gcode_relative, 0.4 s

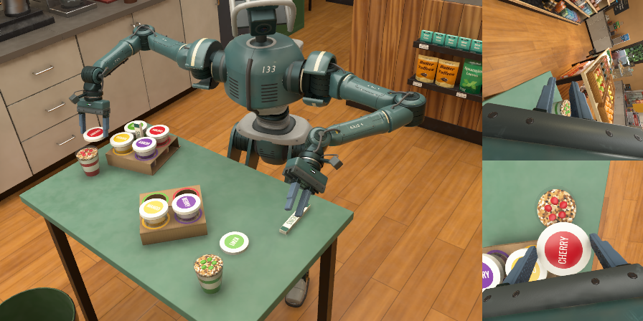R 327 -553 136, 34 2 -94, 7 -100 0, 87. L 588 307 238, 91 -1 -42, 31 -66 69, 24. Base. Camera 1454 598 1048, -73 -36 -58, -40 91 -6

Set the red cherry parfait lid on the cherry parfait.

T1 G91 G1 X13.7 Y1.2 Z-3.2 A0.3 B-2.2 C-0.1 S83.8
